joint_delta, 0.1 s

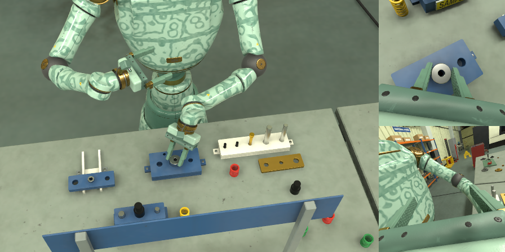R joints 40 39 -33 112 -72 88 -80, 332 -67 367, -41 91 -7, 91 40 -9, 110. L joints 47 11 -68 83 50 -71 -135, 509 -45 53, 43 -37 -82, -64 -77 1, 39. Torso joints 450. Base. Camera 1407 -120 1528, -57 8 -82, 14 99 0

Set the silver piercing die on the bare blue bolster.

L496499497493493510497461 B500500500
